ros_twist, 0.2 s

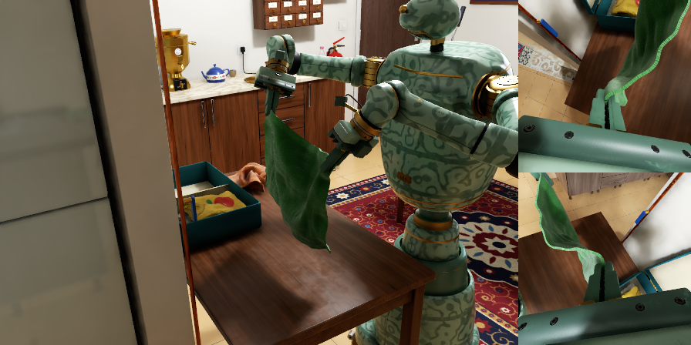R 543 -139 1190, 48 49 -73, 88 -32 36, 3. L 548 140 1115, 42 -45 -79, -91 -16 -39, 3. Base. Camera 1138 946 1520, -42 -82 -38, -88 47 -5

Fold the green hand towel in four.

right_twist: {linear: {x: 0.038, y: -0.001, z: -0.074}, angular: {x: -0.17, y: -0.06, z: 0.38}}
right_gripper: {position: 0.000}
left_twist: {linear: {x: 0.029, y: 0.033, z: 0.032}, angular: {x: 0.42, y: 0.00, z: -0.08}}
left_gripper: {position: 0.003}
cmd_vel: {linear: {x: 0.000, y: 0.000}, angular: {z: 0.00}}
